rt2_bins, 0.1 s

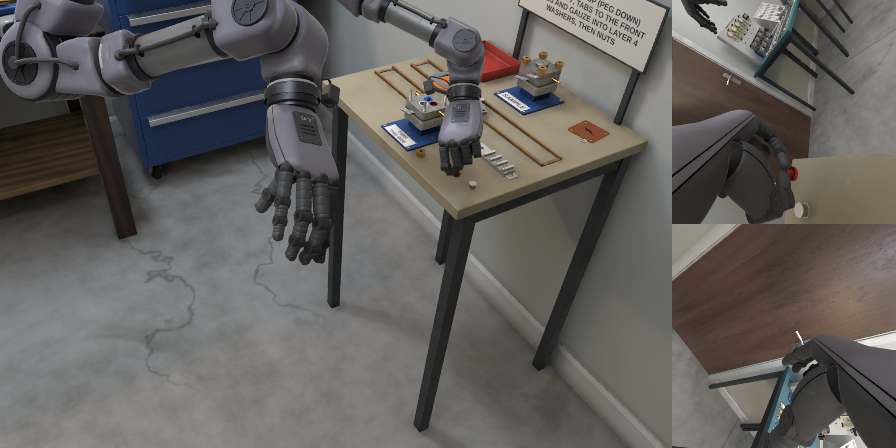R 339 -368 291, -13 -48 -87, 90 -42 10, 96, tips 15 -12 123, 26 105 124, 5 106 125, -16 106 122, -40 102 103. L 371 170 47, 34 -5 -94, -12 99 -10, 0, tips 14 -36 109, 21 -53 110, 5 -44 64, -12 -41 57, -27 -39 52. Base. Camera 670 -828 797, -37 65 -66, 85 52 3

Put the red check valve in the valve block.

0 128 128 128 128 128 128 0 128 128 128 128 128 128 128 128 128 128 128 128 128 128 128 120 139 139 128 128 123 255 128 128 128 128 128 128 128 127 128 128 128 128 128 128 128 128 128 128
